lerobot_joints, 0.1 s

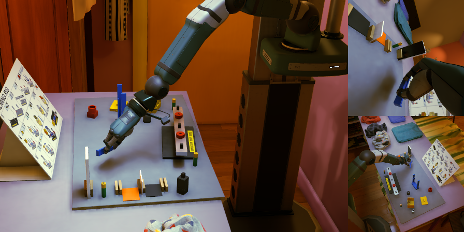R joints 65 66 75 -12 -35, 365 -670 72, -18 -42 -89, 78 -61 13, 15, tips 15 26 124, 15 66 125, 7 45 64. Torso joints 715. Base. Camera 1711 -646 885, -88 11 -46, 11 99 4
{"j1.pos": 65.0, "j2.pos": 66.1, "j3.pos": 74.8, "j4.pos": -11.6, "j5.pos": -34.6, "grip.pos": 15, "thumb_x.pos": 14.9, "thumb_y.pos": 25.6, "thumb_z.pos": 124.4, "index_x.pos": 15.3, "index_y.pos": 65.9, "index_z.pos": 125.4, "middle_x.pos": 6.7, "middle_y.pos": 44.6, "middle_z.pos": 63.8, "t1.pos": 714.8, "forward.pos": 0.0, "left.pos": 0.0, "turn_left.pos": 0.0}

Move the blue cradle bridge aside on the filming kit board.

{"j1.pos": 66.5, "j2.pos": 64.4, "j3.pos": 76.4, "j4.pos": -12.0, "j5.pos": -25.9, "grip.pos": 0, "thumb_x.pos": 15.4, "thumb_y.pos": 36.8, "thumb_z.pos": 121.4, "index_x.pos": 16.3, "index_y.pos": 54.5, "index_z.pos": 122.6, "middle_x.pos": 6.7, "middle_y.pos": 44.7, "middle_z.pos": 63.6, "t1.pos": 714.8, "forward.pos": 0.1, "left.pos": 0.0, "turn_left.pos": 0.0}
